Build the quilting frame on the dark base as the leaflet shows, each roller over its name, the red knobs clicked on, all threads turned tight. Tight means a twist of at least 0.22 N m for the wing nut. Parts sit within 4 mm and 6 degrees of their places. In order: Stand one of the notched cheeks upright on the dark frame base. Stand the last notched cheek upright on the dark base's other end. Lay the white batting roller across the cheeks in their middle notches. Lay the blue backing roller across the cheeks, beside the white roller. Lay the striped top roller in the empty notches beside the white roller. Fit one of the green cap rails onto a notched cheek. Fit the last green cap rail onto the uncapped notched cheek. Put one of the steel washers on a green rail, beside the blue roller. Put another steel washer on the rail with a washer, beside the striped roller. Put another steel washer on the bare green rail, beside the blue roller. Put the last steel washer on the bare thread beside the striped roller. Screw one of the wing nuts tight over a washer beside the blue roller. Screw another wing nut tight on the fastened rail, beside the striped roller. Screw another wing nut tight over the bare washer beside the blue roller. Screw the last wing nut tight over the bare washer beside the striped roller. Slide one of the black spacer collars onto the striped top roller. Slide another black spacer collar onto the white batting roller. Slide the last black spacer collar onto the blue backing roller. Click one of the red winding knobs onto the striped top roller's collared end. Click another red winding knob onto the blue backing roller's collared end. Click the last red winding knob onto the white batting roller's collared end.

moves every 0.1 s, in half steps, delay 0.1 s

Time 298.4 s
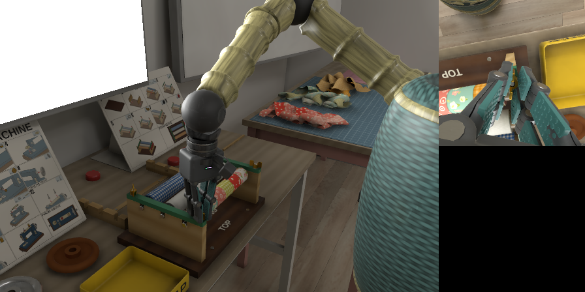C524 R496625439500600499407499464011e554517532

R501500498501612498504
R501500498500612500500e520440447
R503502499500614500500
R503502499500614500500e522438434
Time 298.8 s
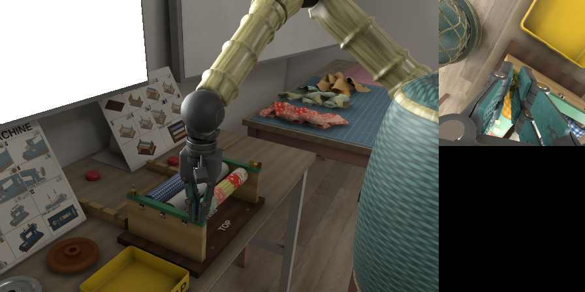C524 R496625439500600500407500537010e557508523

R503502499501616498500
R501502498501618498500
R503502499501618498500e526446411
R503502499501616498532
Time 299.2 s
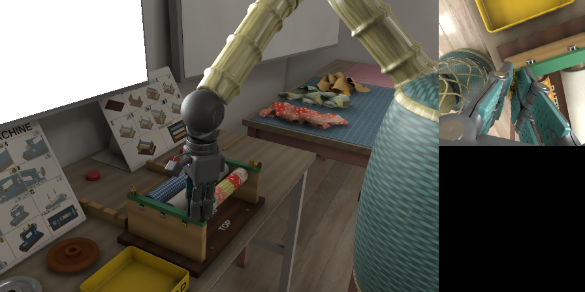C524 R495625439500600499481501598010e564492503

R503502499500556500500
R501502498502458501500e488518532
R498500503502400501500
R498500503500384500500
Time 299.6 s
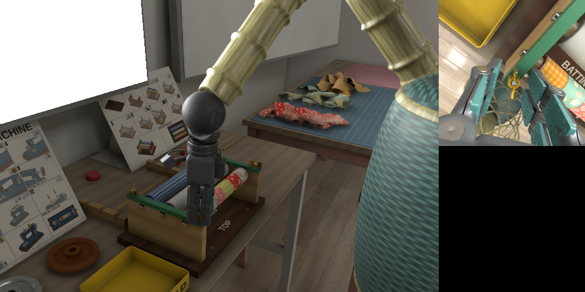C524 R496625439500600500492500600043e563493505

R501498498500382500500e473562586
R499498497500382500500
R499500502500384500500e476564569
R500500500502388501500e478562561
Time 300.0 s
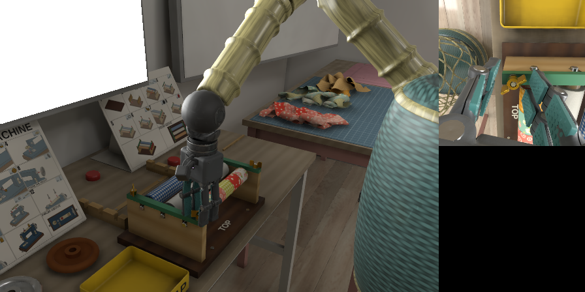C524 R496625439500600499417500555043e558507522

R501500498502390501500
R501500498500390500500e481558549
R500500500500390500500
R500500500500390500500e484558539
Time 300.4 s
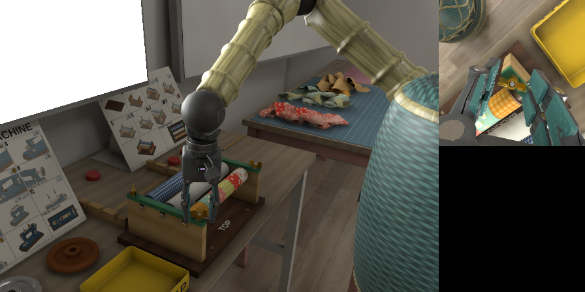C524 R496625439500600500403500474043e553519533

R501500498500392500500
R498500499500394500500e486552531
R500500500502402501500
R500502500502440501500e492530514
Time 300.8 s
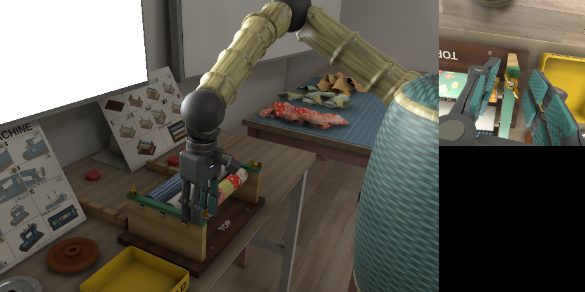C524 R496625439500600500453500412043e550530539

R501500498500478500500
hold
hold
R500500500500546500466
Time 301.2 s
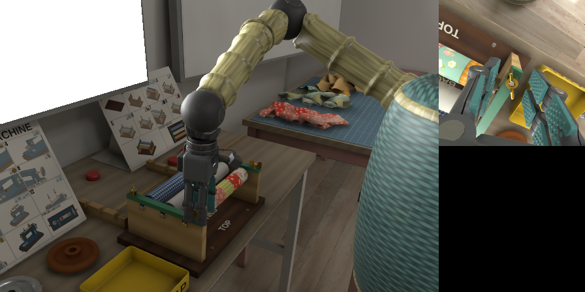C524 R496625439500600500470500405043e550532540

R500500500500592500500e510456478
R501500498500606500500
R501500498498606499500e514450469
R501500498498608499496e515450467
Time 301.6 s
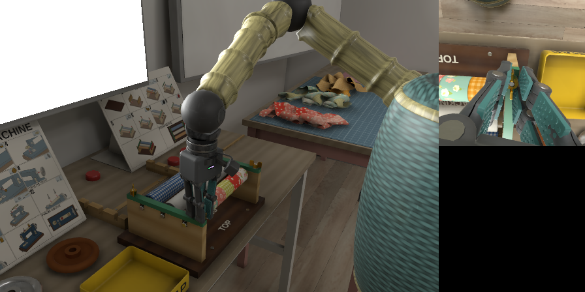C524 R496626439500600500419500442011e553522534

R500500500500610500500
R501500498500610500500e517442455
R501500498500612500500
R502502501500614500500e521442445
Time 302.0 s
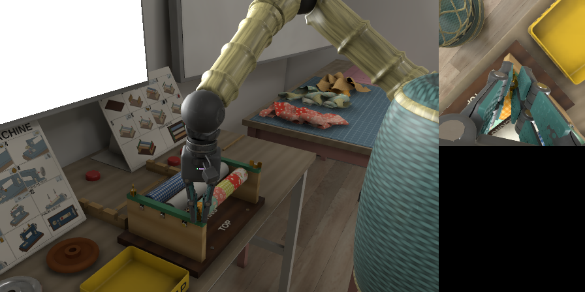C524 R496626439500600499402500522010e557509524

R503502499501616498500
R501502498501616498500
R501502498501616498500e522442423
R503502499501618498500
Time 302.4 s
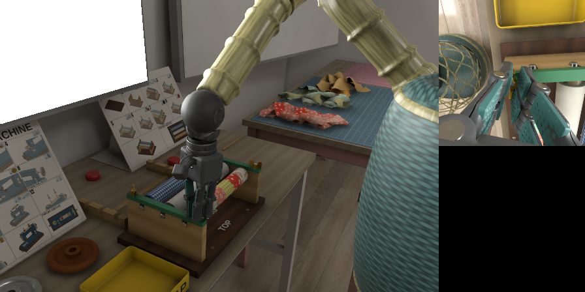C524 R495625439500600499446500584010e560499513

R503504499500616500500e526448411
R503502499500572500532
R503502499501478498500
R503502499501408498500e477540568
